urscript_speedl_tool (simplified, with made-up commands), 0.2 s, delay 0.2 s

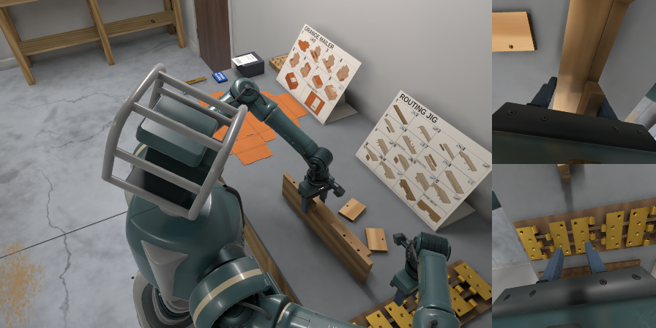R 380 916 455, 1 100 -1, 86 0 51, 40. L 203 1002 821, 0 100 -1, -86 0 -51, 62. Base. Camera 1064, -2 70 72, 100 2 0

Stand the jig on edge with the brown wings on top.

right: speedl(in_tool([0.000, 0.000, 0.000, 0.00, 0.00, 0.00]), a=5)
right: rq_move(163)
left: speedl(in_tool([0.063, 0.001, 0.002, 0.00, 0.00, 0.00]), a=5)
left: rq_move(112)
set_base([0.000, 0.000, 0.00])
